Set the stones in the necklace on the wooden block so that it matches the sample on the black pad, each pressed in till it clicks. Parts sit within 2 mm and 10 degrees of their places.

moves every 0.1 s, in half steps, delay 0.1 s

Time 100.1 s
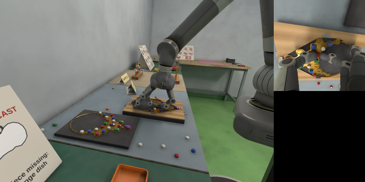C519 R527578411491600502401490514006t500482658i530602673m500512660r470607671e599441383

R498494501500500496500t500496500i500499500m500504500
R494488501499500494500i500499500r500501499
R486488502498500490500t500499500i500499500r500499501
R481494502498500487500i500508495m500503500r500505497e465514492
R484504503499500489500t500501500i500514491r500510492e467514491
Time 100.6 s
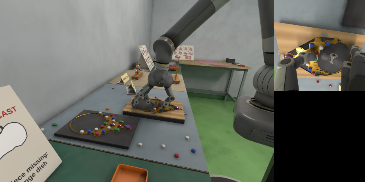C519 R524576412498600501401498514013t500479658i530602672m500516660r470610669e595443382

R492508502t500501500i500518488r500508494e479510497
R499514503t500501500i500515490
R500520500r500506495
R498518501r500505495
Rt500500503r500505495
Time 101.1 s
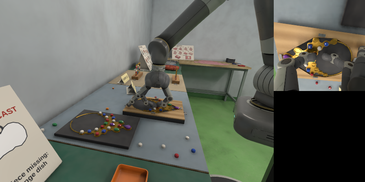C519 R524578412500600501401500514013t500481655i530622659m500517660r470617663e592444382

Rr500506494
Rt500500504r500507493
Rt500494505i500500499m500505500r500508493
R496504502t500491505i500501499m500507500r500509492
R498494501t500490505i500502498r500509491
R503484496t500490505r500506495
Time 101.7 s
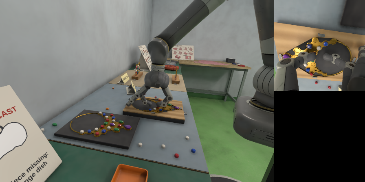C519 R523577412500600501401500514021t500478657i530623658m500522660r470622659e592444382

R506474490t500492503i500501499r500503497
R515478466t500499499i500501499r500502498
R527490441499500503500t500502498r500499500
R538498416500500504500t500503498r500499501
R543500400500500504500
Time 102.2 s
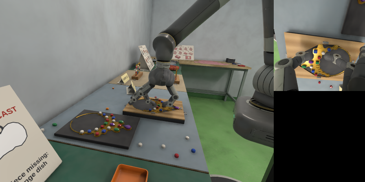C519 R529573399498600500401498514029t500472659i530624657m500524660r470624657e603440380

R547500394502500504500t500502499
R549500393502500504500
R549500393500500504500
R546502396500500504500
R540512411500500504500
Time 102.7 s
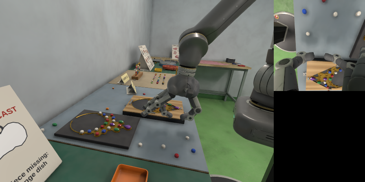C519 R541573373493600502401493514028t500473658i530624657m500524660r470625657e617437379

R531522430
R518524458498500501500
R509520482
R503512496
R500504500
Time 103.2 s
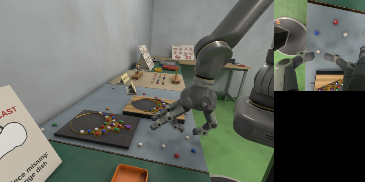C519 R548578360491600502401491514028t500473658i530625657m500524660r470625657e618437376

hold
hold
R498508501t500504500m500495500
R498518501498502501500
R500522500t500504500m500495500
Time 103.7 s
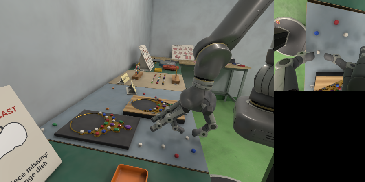C519 R547580360491600502401491514024t500475658i530625657m500522660r470625657e617437376

R501518502t500504500m500494500
R500514500m500495500
R500510500t500504500m500494500
Rt500504499m500494499
Rt500504499m500494499
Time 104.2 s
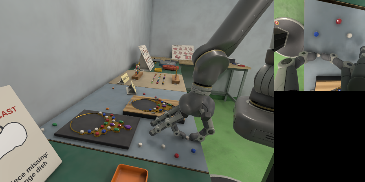C519 R547584360491600501402491515011t500480658i530625657m500514660r470625657e613438374

Rt500504500m500495500
Rt500501500m500499500
Rt500501499i500499501m500498499r500499501
Rt500502498i500493506m500496497r500494505
R499500503500498500500r500493506
R496488520500494500500t500504498i500492506m500494497r500493506
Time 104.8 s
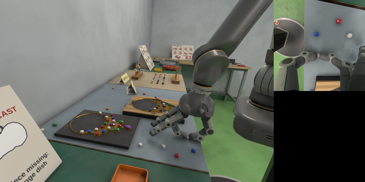C519 R547584360491600501402491515006t500482658i530621660m500511660r470621660e613438374

R489476543500490500500i500492506r500492506
R479464576500480500500i500492506r500492506
R472458604499472498500i500492505r500493505
R470462618499470498500i500492505r500493504
R469472621500470500500i500492505r500495503
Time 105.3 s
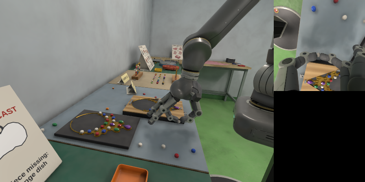C519 R541574383491600498401491494005t500482658i530608669m500511660r470609669e618437381

R468486619503470501500i500492504r500496503
R470498614503470501500r500495503
R477502586502476499500r500497502
R484502556502486499500r500500499
R492504526503494501500r500500499
